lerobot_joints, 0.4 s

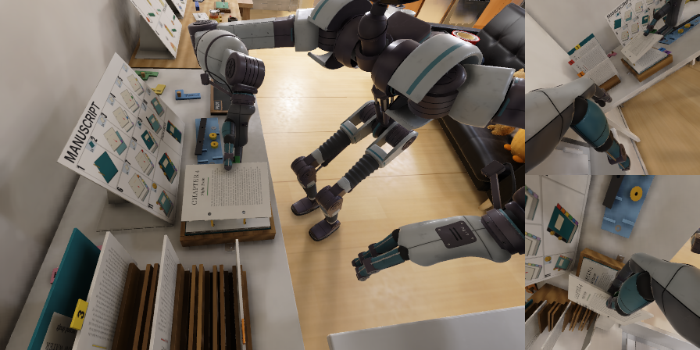R joints 110 40 -74 130 -116 66 34, 651 89 129, 54 82 -19, -13 -15 -98, 0, tips 21 47 153, 29 67 153, 5 68 154. L joints 95 117 -56 132 107 -49 -5, 475 479 157, 0 0 -100, -92 39 0, 119, tips 22 14 152, 30 -130 154, 6 -130 154. Torso joints 284. Base. Camera 820 481 614, -37 -52 -77, -86 50 8
{"right_j1.pos": 110.4, "right_j2.pos": 40.2, "right_j3.pos": -73.6, "right_j4.pos": 129.9, "right_j5.pos": -116.1, "right_j6.pos": 65.7, "right_j7.pos": 33.9, "right_grip.pos": 0, "right_thumb_x.pos": 20.8, "right_thumb_y.pos": 47.3, "right_thumb_z.pos": 153.0, "right_index_x.pos": 29.1, "right_index_y.pos": 67.1, "right_index_z.pos": 153.5, "right_middle_x.pos": 5.1, "right_middle_y.pos": 67.7, "right_middle_z.pos": 154.3, "left_j1.pos": 95.5, "left_j2.pos": 116.5, "left_j3.pos": -56.1, "left_j4.pos": 131.9, "left_j5.pos": 107.0, "left_j6.pos": -48.7, "left_j7.pos": -5.3, "left_grip.pos": 100, "left_thumb_x.pos": 21.5, "left_thumb_y.pos": 13.6, "left_thumb_z.pos": 151.9, "left_index_x.pos": 29.9, "left_index_y.pos": -129.6, "left_index_z.pos": 153.6, "left_middle_x.pos": 5.8, "left_middle_y.pos": -130.1, "left_middle_z.pos": 154.5, "t1.pos": 283.6, "forward.pos": 0.0, "left.pos": 0.0, "turn_left.pos": 0.0}

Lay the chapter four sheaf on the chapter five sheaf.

{"right_j1.pos": 108.8, "right_j2.pos": 41.3, "right_j3.pos": -74.4, "right_j4.pos": 130.8, "right_j5.pos": -120.7, "right_j6.pos": 63.1, "right_j7.pos": 30.7, "right_grip.pos": 0, "right_thumb_x.pos": 22.1, "right_thumb_y.pos": 68.2, "right_thumb_z.pos": 145.1, "right_index_x.pos": 28.9, "right_index_y.pos": 56.3, "right_index_z.pos": 149.3, "right_middle_x.pos": 5.5, "right_middle_y.pos": 63.2, "right_middle_z.pos": 152.7, "left_j1.pos": 95.5, "left_j2.pos": 116.6, "left_j3.pos": -56.1, "left_j4.pos": 131.9, "left_j5.pos": 107.0, "left_j6.pos": -48.6, "left_j7.pos": -5.3, "left_grip.pos": 100, "left_thumb_x.pos": 21.5, "left_thumb_y.pos": 13.6, "left_thumb_z.pos": 151.9, "left_index_x.pos": 29.9, "left_index_y.pos": -129.6, "left_index_z.pos": 153.6, "left_middle_x.pos": 5.8, "left_middle_y.pos": -130.1, "left_middle_z.pos": 154.5, "t1.pos": 283.6, "forward.pos": 0.0, "left.pos": 0.1, "turn_left.pos": 0.0}
